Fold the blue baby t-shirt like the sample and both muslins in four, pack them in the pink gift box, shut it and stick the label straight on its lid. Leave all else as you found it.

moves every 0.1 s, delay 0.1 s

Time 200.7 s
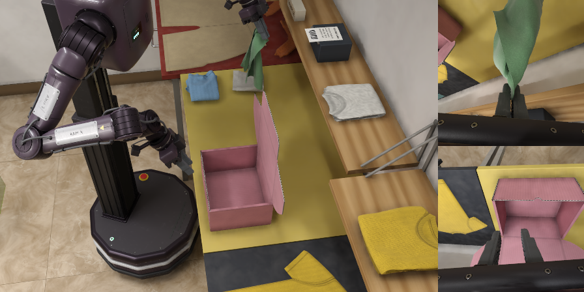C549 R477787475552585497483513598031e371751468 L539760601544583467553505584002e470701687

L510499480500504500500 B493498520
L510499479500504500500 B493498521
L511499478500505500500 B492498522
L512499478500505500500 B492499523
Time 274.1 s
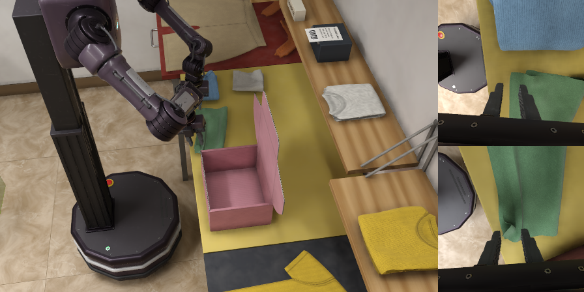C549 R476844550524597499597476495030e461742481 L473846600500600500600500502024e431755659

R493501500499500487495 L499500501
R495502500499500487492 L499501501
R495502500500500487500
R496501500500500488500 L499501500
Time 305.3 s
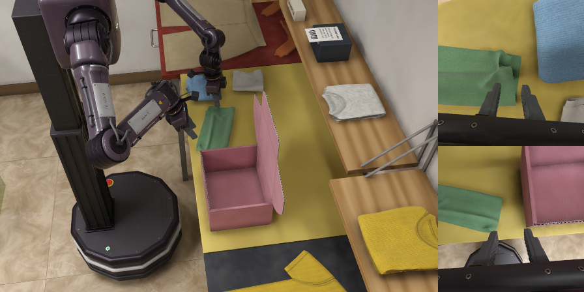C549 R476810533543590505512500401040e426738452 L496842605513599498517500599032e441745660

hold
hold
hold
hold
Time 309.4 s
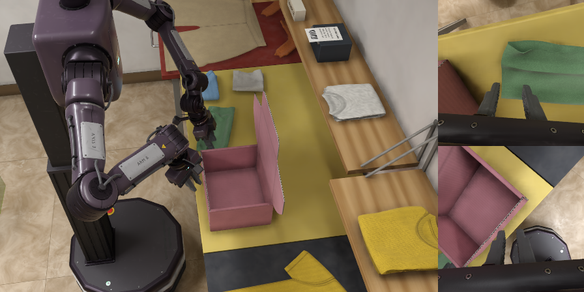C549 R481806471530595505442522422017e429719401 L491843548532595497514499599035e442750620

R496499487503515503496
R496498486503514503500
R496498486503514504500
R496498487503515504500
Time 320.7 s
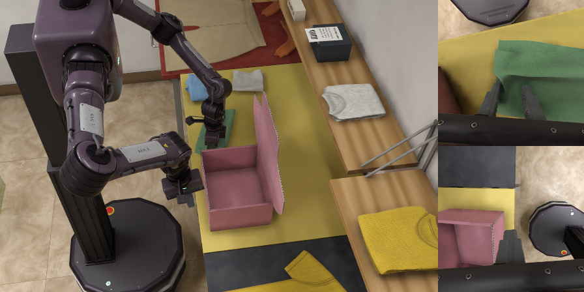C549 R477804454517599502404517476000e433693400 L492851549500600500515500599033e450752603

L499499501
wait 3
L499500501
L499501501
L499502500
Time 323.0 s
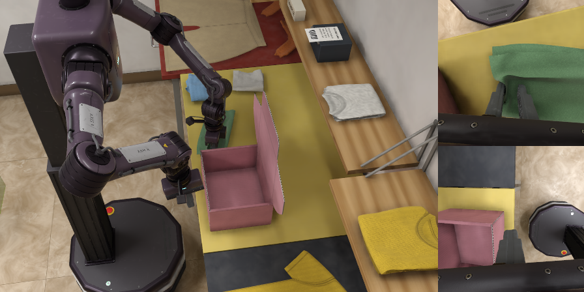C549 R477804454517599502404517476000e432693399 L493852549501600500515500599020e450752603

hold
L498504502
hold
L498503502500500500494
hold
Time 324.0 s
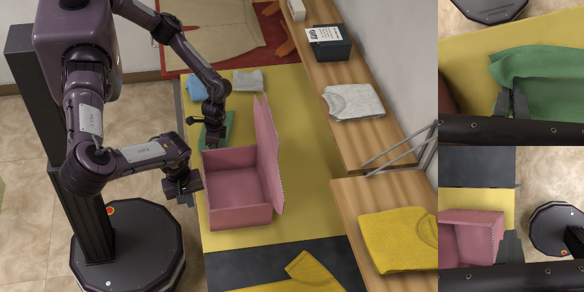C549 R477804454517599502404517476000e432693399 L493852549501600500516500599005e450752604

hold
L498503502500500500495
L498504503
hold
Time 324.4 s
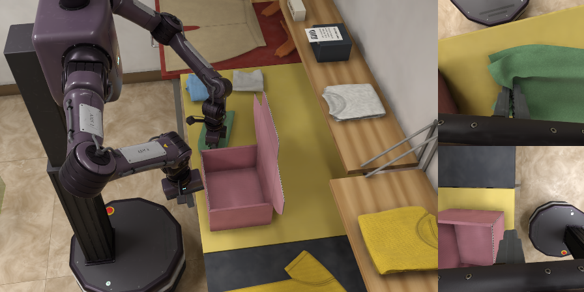C549 R477804454517599502404517476000e432694399 L493852549500600500516500599005e450752604

hold
hold
L498503503
hold
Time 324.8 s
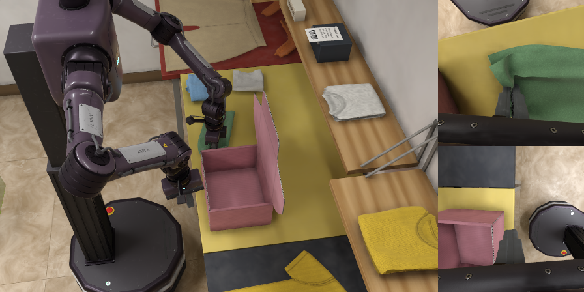C549 R477804454517599502404517476000e432694399 L493852549500600500516500599002e450752604

L498504503
hold
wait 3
L499496504
L498492506500500499500
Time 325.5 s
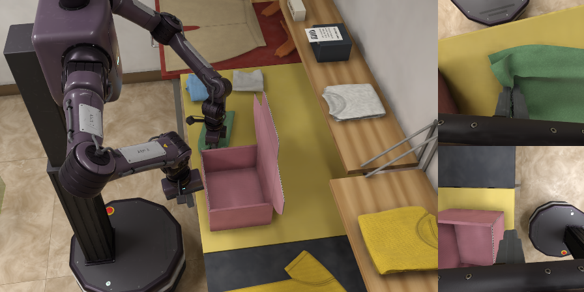C549 R477804454517599502404517476000e432694399 L493852549500600500516500599002e450752604

L499489506500499498500
L499488506
L499487505500500499500
L499487504500500498500
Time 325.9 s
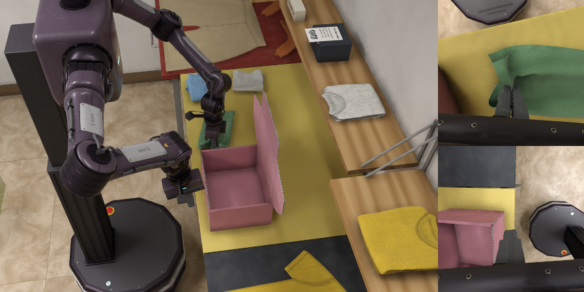C549 R478804454517599502404517476000e433693400 L493847552502600500515500599002e449751608

L500487505
L500487505500499499500
L500487505
L499488505500500499500
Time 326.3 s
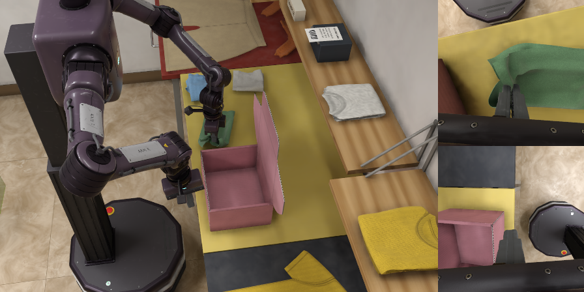C549 R478804454517599502404517476000e433693400 L493841553504600500514500599002e448750611

L499492503
L499497501
hold
hold
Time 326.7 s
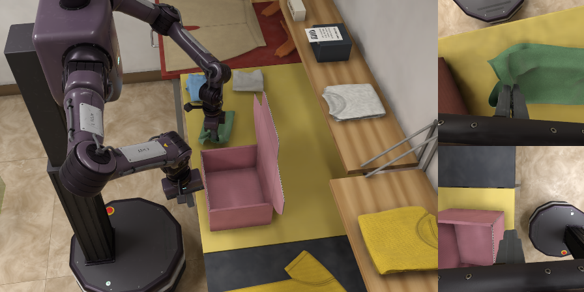C549 R477804454517599502404517476000e433693400 L493839554505600500514499599002e448749613

L501494507498500500500
L502489513497500500500
L502487515497499500500
L501489515498500500500
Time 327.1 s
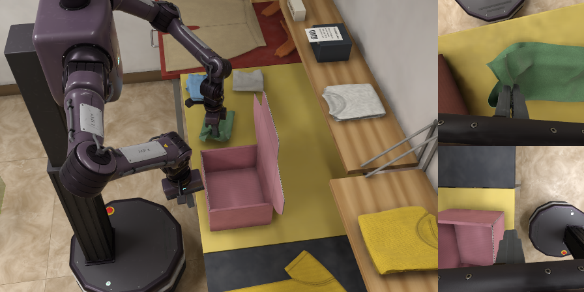C549 R478804454517599502404517476000e433693400 L494836558505600497514502599002e447748616

L501491514498500500500
L501492513497500500500
L501494514495500501500
L501495514494500501500
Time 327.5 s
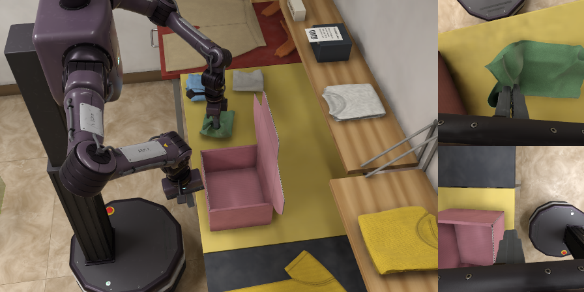C549 R478804454517599502404517476000e433693400 L495832563505600493514506599002e445746622

L501496514493500501500
L501497514493500501500
L501498514493500501500
L500499514493500501500
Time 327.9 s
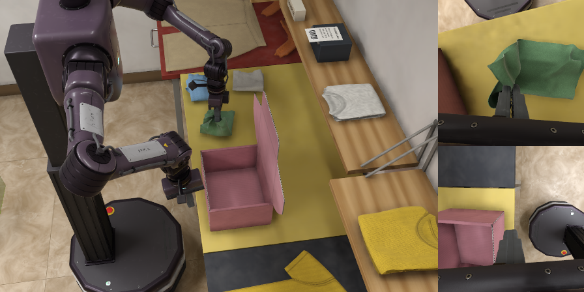C549 R477804454517599502404517476000e433693400 L496831569503599483514516598002e441744628

L501500515492500501500e493494512
L501501515491500501500
L501503516491500501500
L501505516491499501500
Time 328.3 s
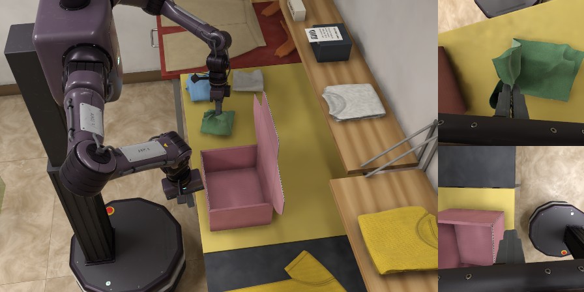C549 R477804454517599502404517476000e433693400 L497831575501596471513528595002e437742633

L501506516490499501500
L501506515491500501500
L500506514491500501500
L500507513491500501500
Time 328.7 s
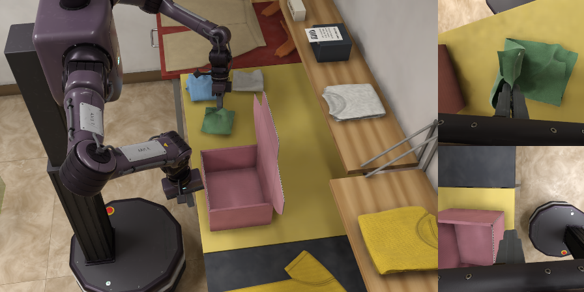C549 R477804454517599502404517476000e433693400 L498834582500591458512542590002e434742636

L501508514492500501500
L501509513492500501500
L500509512492500501500
L500509510492500501500
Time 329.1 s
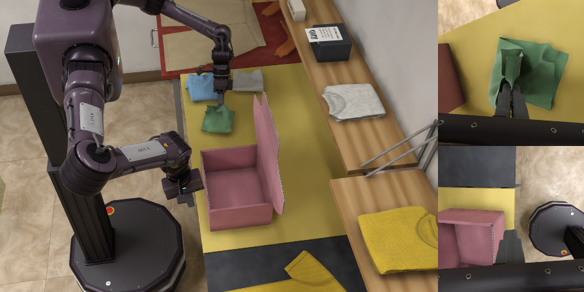C549 R477804454517599502404517476000e433693400 L498838588498585447511553584002e435742634

L500510509492500501500
L500511509492500501500
L499510506492500501500
L499506505493500501500
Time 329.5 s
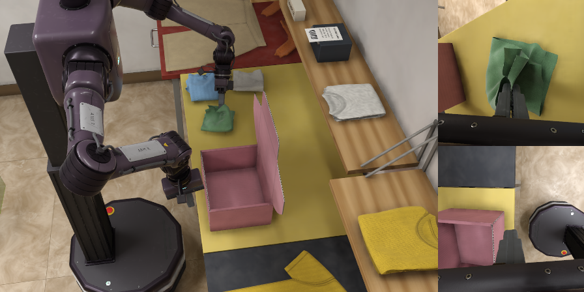C549 R477804454517599502404517476000e433693400 L499843592497577437510563577002e440744629

L500501504
hold
hold
hold
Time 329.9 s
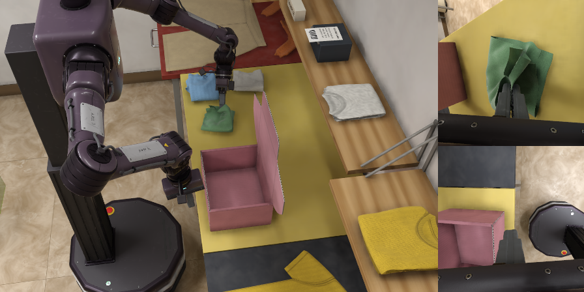C549 R478804454517599502404517476000e433693400 L499844593496574433510567574002e447744622

hold
hold
L498498499
hold
hold
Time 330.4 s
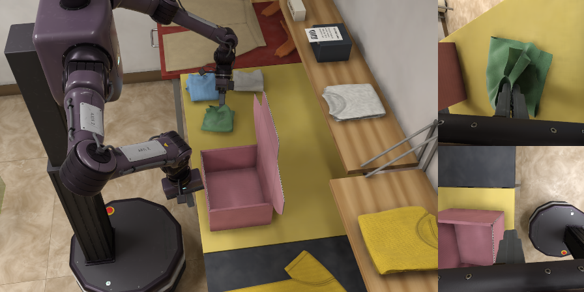C549 R478804454517599502404517476000e433693400 L499844593496574433510567574002e446744623

hold
L497503500499500500500
L497506501
L498506501499500500500
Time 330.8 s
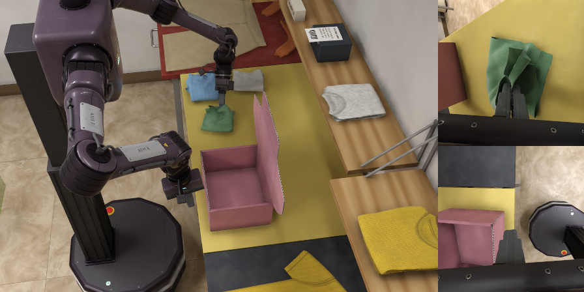C549 R477804454517599502404517476000e433693400 L499844593496574433510567573002e447744621

L499505502
L499503502
L498501501499500499514
L497499501499500499506
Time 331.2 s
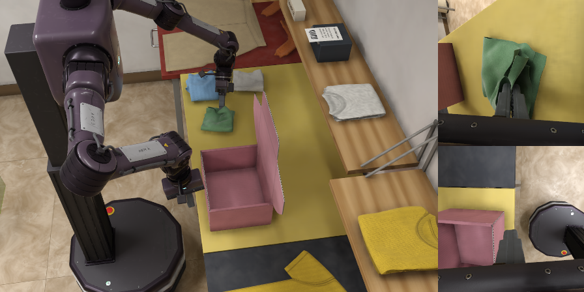C549 R478804454517599502404517476000e433693400 L499847594496573432510568573002e451745615

L497497501500500500513
L498496501
L498495500500500500515
L498495500
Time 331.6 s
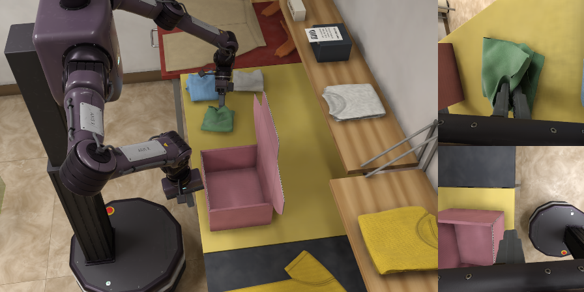C549 R477804454517599502404517476000e433693400 L499847595496573432510568572006e451744615

hold
L497498501502500500500
L498498503504500499500
L498498505505500499500
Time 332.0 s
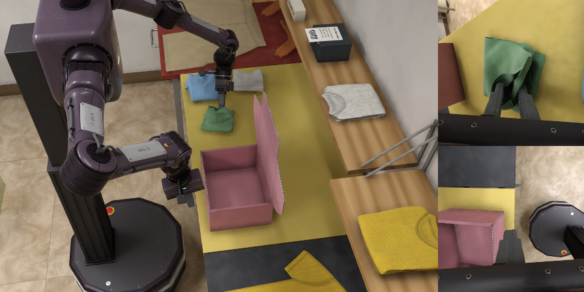C549 R478804454517599502404517476000e433693400 L499846595496574433510567573023e450744617

L498498507505500499500
L499498508505500499500
L500498508505500499500
L500498509505500499500
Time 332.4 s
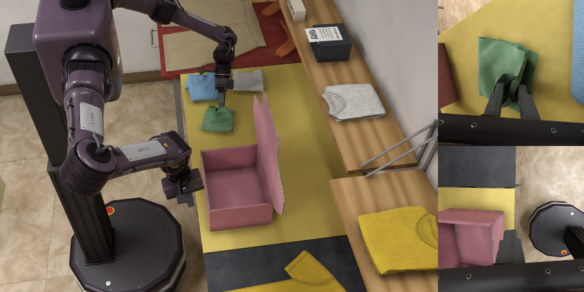C549 R477804454517599502404517476000e433693400 L499846598497579438511561578023e445744624

L500499510505500499500
L499499509504500499500
L499499509505500499500
L499498509506500499500e496494508
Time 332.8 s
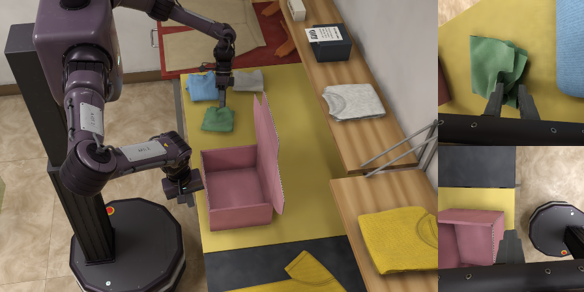C549 R478804454517599502404517476000e433693400 L500846602498583444512556582023e442744627

L500496509507500499504
L500494508508499498500
L500494507508499497510
L499492506508498497500
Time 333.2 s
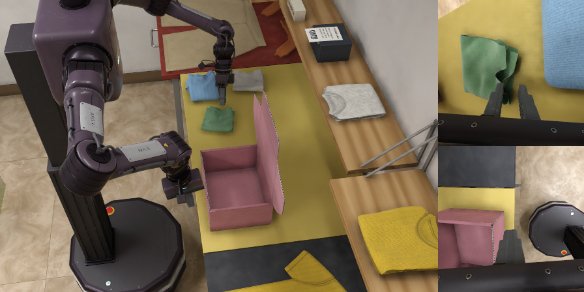C549 R478804454517599502404517476000e433693400 L500844606500589453513546588023e438741633

L500491505509497497509
L499489504509496496500
L500486503509496496506
L499485503509496496500
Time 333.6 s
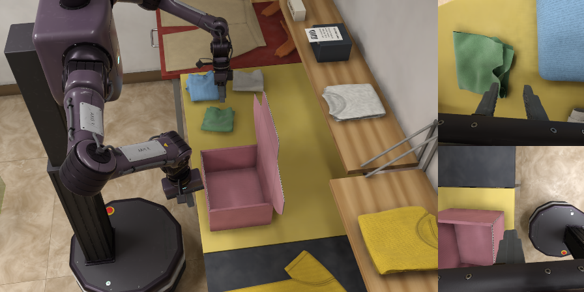C549 R477804454517599502404517476000e433693400 L501841608506594466511533594038e431739639

L500483503509497496506
L499482502510497496500
L499482501509497496500
L499488500505498498500
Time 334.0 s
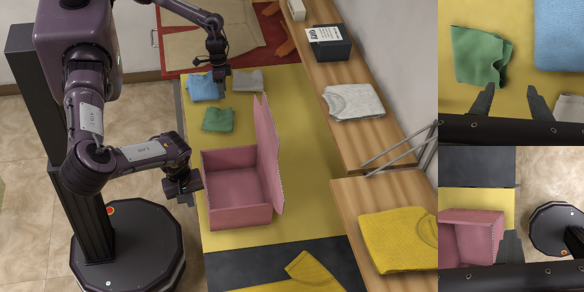C549 R477804454517599502404517476000e432693400 L501833609514597480507519598050e426736644

hold
hold
L499500500
hold
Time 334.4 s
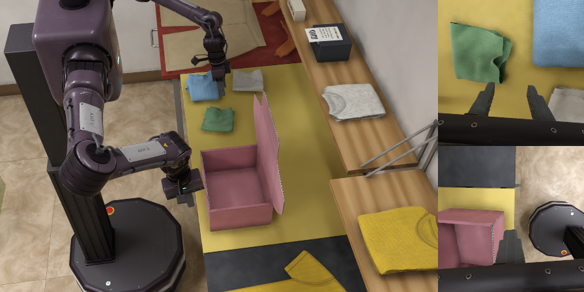C549 R477804454517599502404517476000e432693399 L501831609516598485506514599050e425735645

hold
L499500500
hold
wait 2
L491500505503498500497
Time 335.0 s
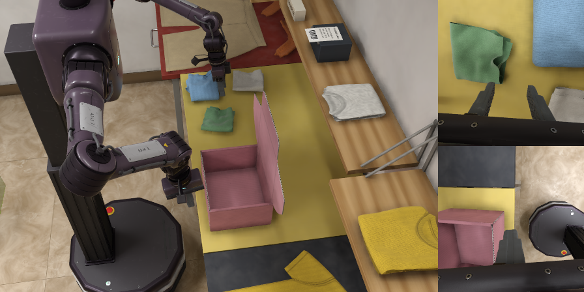C549 R477804454517599502404517476000e433693400 L501831609515598485506514599050e425735645

L482501510506496500496
L479502512506495500500
L481502511506495500500
L483503509506495500500
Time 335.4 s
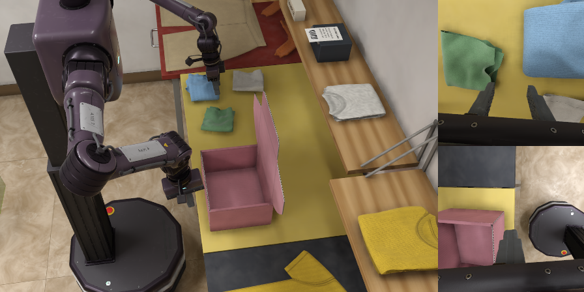C549 R477804454517599502404517476000e433693400 L494832613516598493500507600047e421734647

L486503507506495500497
L487504506504496501500
L488504505
L489505505500498500500
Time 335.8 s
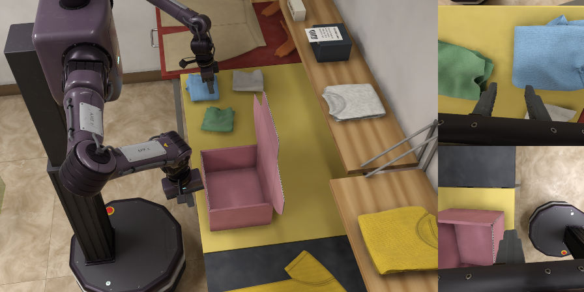C549 R477804454517599502404517476000e432693399 L488833616515599501493500600043e418734648

L489506505500497500500
L490507504500498501500
L492508503500498501497
L493509502500498500500
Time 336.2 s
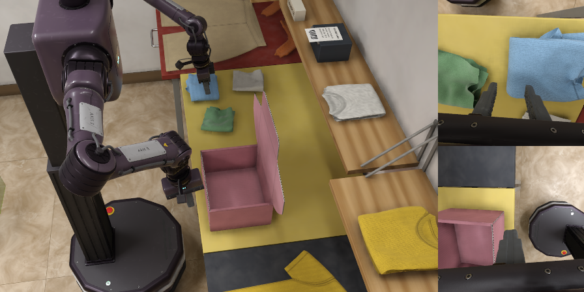C549 R477804454517599502404517476000e432693399 L484836618514599502490500600043e415733649

L494509501500498500500
hold
hold
hold
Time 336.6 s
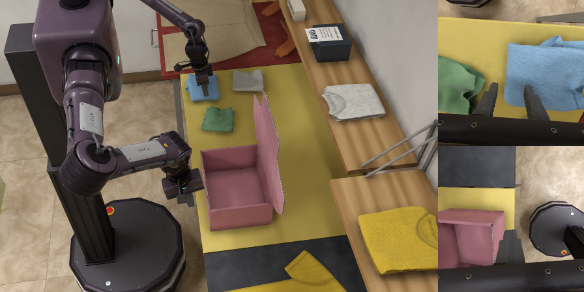C549 R477804454517599502404517476000e432693399 L483839619514599502488500599040e414734649

L499500500
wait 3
L499503500
L499506500
L499507500
L499507500
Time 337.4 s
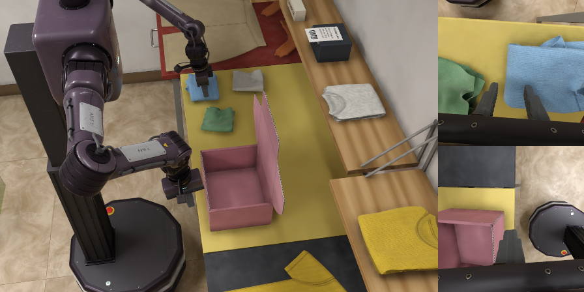C549 R477804454517599502404517476000e432693399 L483841618514599502488500599040e415735648

L499508499
L499508500
L499507500499500500500
L499507500
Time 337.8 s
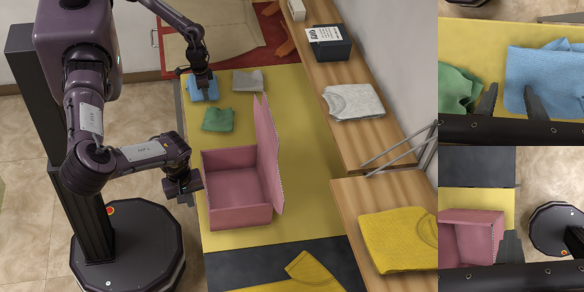C549 R477804454517599502404517476000e432693399 L483845618514599502488500599040e415737647

L499508500
L499508500
L499507500
L499506499
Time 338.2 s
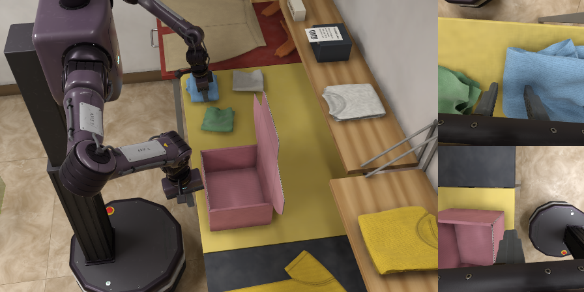C549 R477804454517599502404517476000e432693399 L483848618514599501488500599040e416738646

L499505500
L498503500
hold
hold
